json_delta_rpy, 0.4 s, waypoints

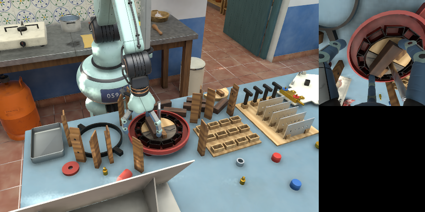R 450 24 79, 1 6 -100, 0 100 6, 120, tips 0 -67 147, 59 34 146, -60 34 147. Base. Camera 1129 -180 687, -75 29 -59, 36 93 1

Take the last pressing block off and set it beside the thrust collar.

{"arm": {"position": {"x": 0.0, "y": 0.0, "z": -9.0}, "rotation": {"roll": 0.0, "pitch": -0.1, "yaw": 0.0}, "grip": 0.78, "thumb": {"thumb_x": 0.0, "thumb_y": 8.8, "thumb_z": 0.0}, "index": {"index_x": -2.6, "index_y": -1.4, "index_z": -0.2}, "middle": {"middle_x": 1.8, "middle_y": -0.8, "middle_z": -0.2}}}
